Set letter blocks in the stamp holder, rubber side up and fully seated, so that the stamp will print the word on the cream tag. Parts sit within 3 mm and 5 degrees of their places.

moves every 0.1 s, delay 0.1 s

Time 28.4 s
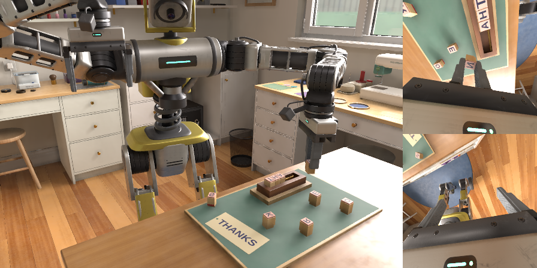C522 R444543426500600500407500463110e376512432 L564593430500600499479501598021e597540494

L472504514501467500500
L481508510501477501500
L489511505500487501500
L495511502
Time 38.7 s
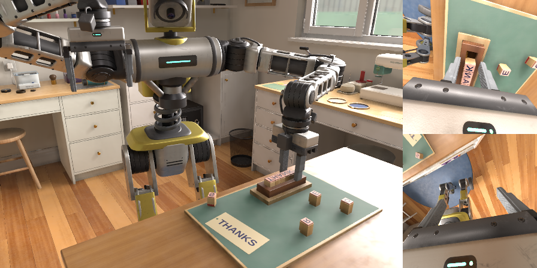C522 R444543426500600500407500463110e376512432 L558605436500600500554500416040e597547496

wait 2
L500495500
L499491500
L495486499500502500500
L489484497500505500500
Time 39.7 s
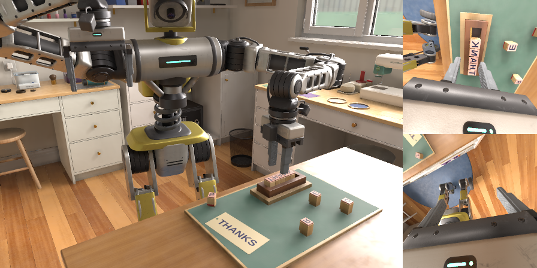C522 R444543426500600500407500463110e376512432 L543597430500600500533500406040e591545483

L446500482500524500500
L446500482500524500500
L446500482500523500500e460498465
L448501483499523501500e459496469
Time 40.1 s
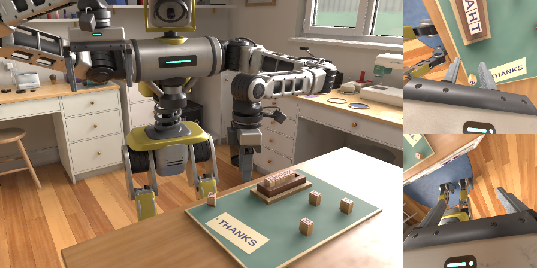C522 R444543426500600500407500463110e376511432 L520597421501600501498501400040e576546466

L456505485499520501500
L466510488499515501500
L480513493500509500500
L491512498500504500500
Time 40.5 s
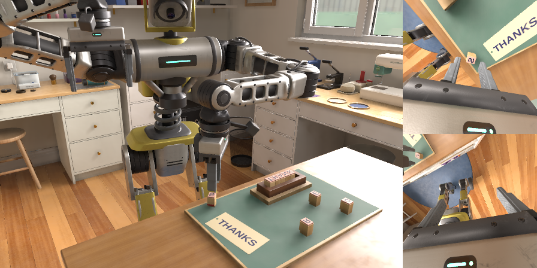C522 R444543426500600500407500463110e376511432 L505601415500600500475501403040e563546458

L498507500
hold
hold
L500500500
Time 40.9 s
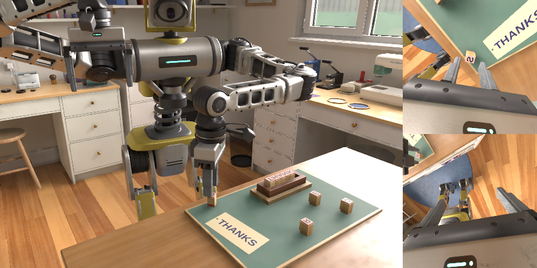C522 R444543426500600500407500463110e376512432 L505603415500600500474500403040e563547458

L500501500
L500507500500499500500
L501512500
L501514500500499500500
L500512500500499500489
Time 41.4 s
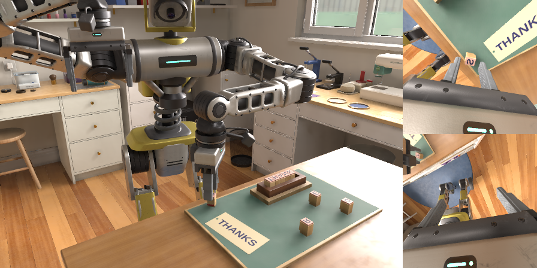C522 R444543426500600500407500463110e376512432 L505607415500600500475500403040e563550458

L500507500
hold
hold
L500500500500500500471
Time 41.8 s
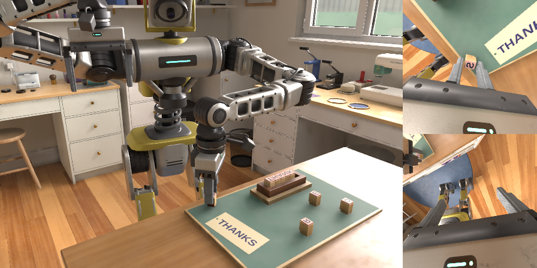C522 R444543426500600500407500463110e376512432 L505609415500600500475500403029e563550458

hold
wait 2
L500498500
L500491500
L500481500500501500500
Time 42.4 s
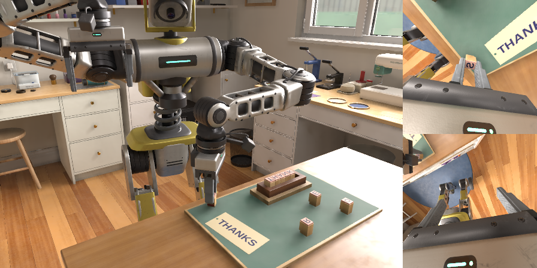C522 R444543426500600500407500463110e376512432 L505609415500600500475500403021e563550458

L503472501500504500500
L508467503500508500500
L517474506500519500500
L526484509500529500500
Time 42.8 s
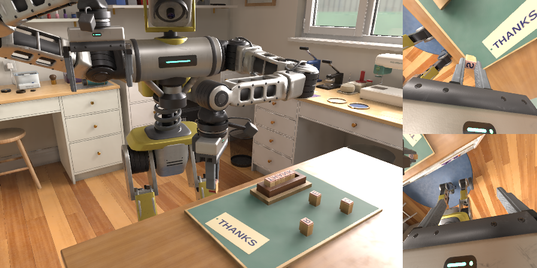C522 R444543426500600500407500463110e376512432 L507596416500600500466500406021e567543459

L533493512500537500500
L537498513500542500500
L539500514500544500500
L539500514501545500500
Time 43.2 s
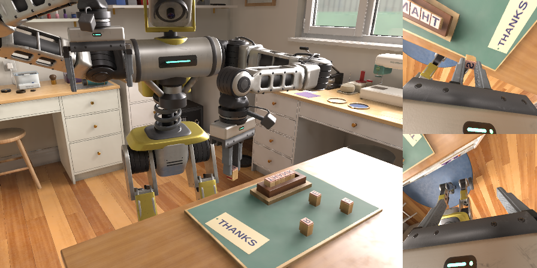C522 R444543426500600500407500463110e376512432 L520593421500600499426499433021e576542466

L539500514501545500500
L539500514500545500500
L539500514500545500500
L539501514500545499500
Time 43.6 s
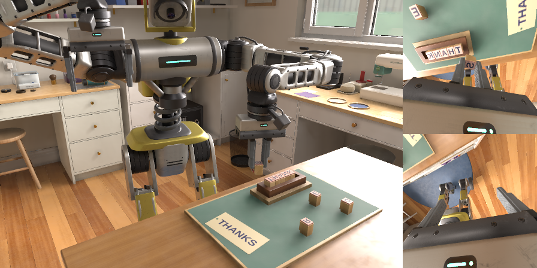C522 R444543426500600500407500463110e376512432 L539593429499600500400499502021e591542482

L539501514500545499500
L538501514500544500500
L535501513500540500500
L530504511500535500500
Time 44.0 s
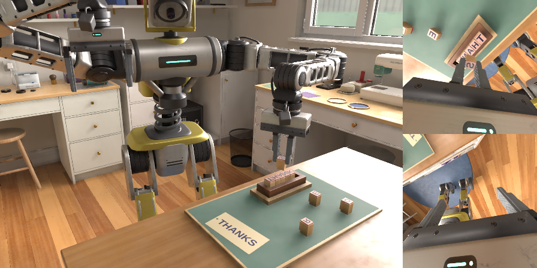C522 R444543426500600500407500463110e376512432 L555594436500600500422500562021e598541496

L520508507500524500500
L511511503500513499500
L504511501500506499500
L501509501
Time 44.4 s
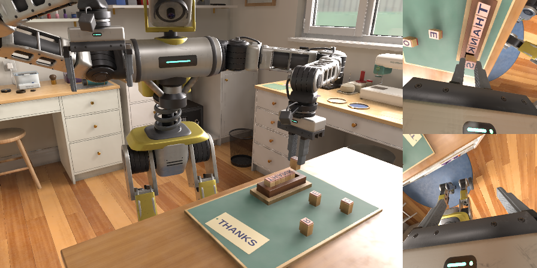C522 R444543426500600500407500463110e376512432 L562597439500600500445500583021e600543501

hold
L500501500
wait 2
L499501499
L498502498
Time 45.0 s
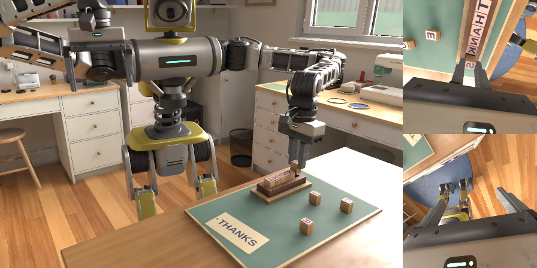C522 R444543426500600500407500463110e376512432 L563599439500600500445500584021e600543501

L497503498501500500500
L498504498
L499505499
L500505499
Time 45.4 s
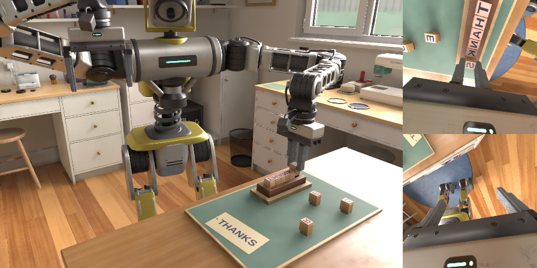C522 R444543426500600500407500463110e376512432 L562601438500600501445500584021e599544500

L500503499
L500503499
L500505499
L500506500
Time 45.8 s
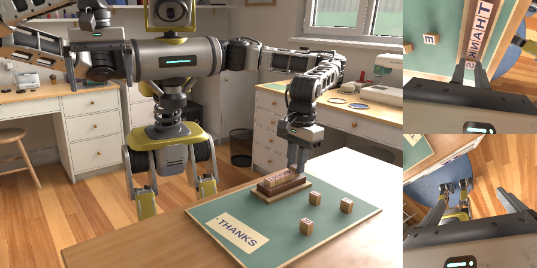C522 R444543426500600500407500463110e376512432 L562602438500600501445499584021e599545499

L500506500e501497501
L500505500e501497501
L500503500e500500500
L500502500
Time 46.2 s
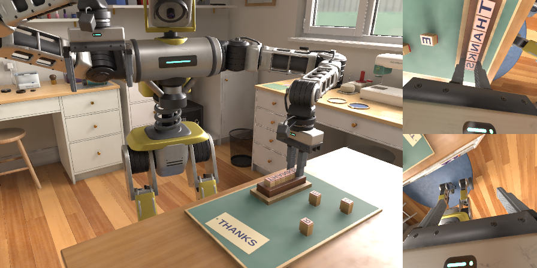C522 R444543426500600500407500463110e376512432 L562604438500600501445500584021e599544499

L500502500
hold
hold
L500500500
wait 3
L500500500500500500511
hold
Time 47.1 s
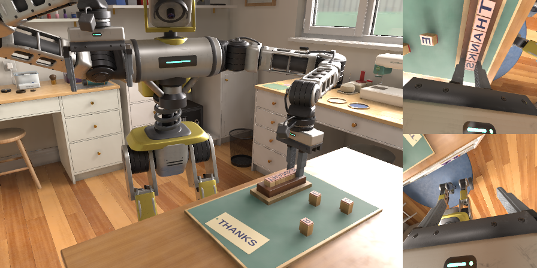C522 R444543426500600500407500463110e376512432 L562604438500600501445500584032e599544499

hold
hold
L500499500500500500518
L500494500
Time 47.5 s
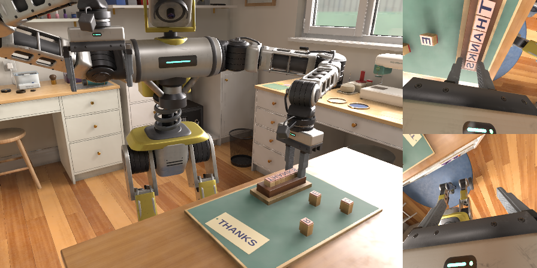C522 R444543426500600500407500463110e376512432 L562604438500600501445500584050e599544499

L500486501500500500530
L498475501
L494465502500500500531
L489458504
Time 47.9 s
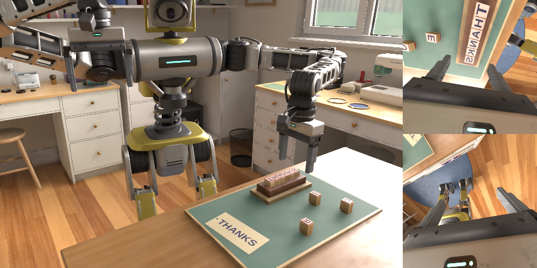C522 R444543426500600500407500463110e376512432 L561594439500600500445500584109e599541499

L484458506
L481462507
L481470507
L484480506
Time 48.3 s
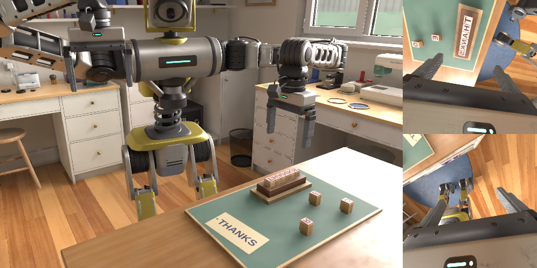C522 R444543426500600500407500463110e376512432 L553578441500600500445500584110e598535496

L489489504
L494496502
hold
hold
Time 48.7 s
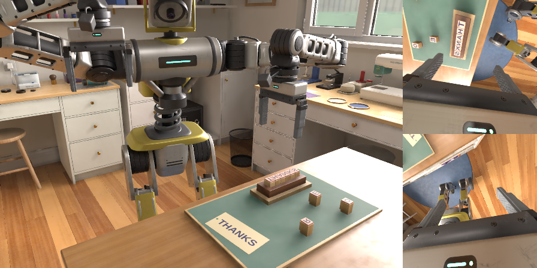C522 R444543426500600500407500463110e376512432 L550575442500600500445500584110e597533494

hold
hold
hold
hold
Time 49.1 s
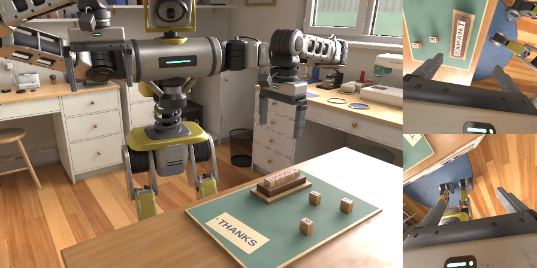C522 R444543426500600500407500463110e376512432 L550575442500600501445500584110e597533494

hold
hold
hold
hold
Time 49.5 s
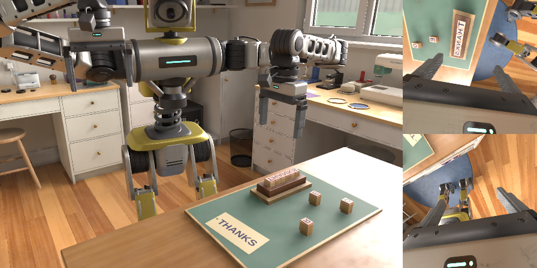C522 R444543426500600500407500463110e376512432 L550575442500600501445500584110e597533494

done
